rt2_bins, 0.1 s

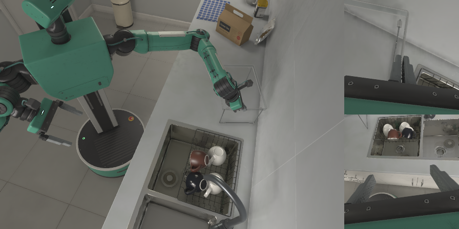R 456 -72 1199, 38 63 -68, 85 -53 -1, 110. L 578 657 992, 30 57 -77, 89 -46 1, 3. Camera 929 59 1840, -48 26 -84, 47 88 1

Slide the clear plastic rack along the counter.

0 128 128 128 128 128 128 0 123 121 128 129 128 124 254
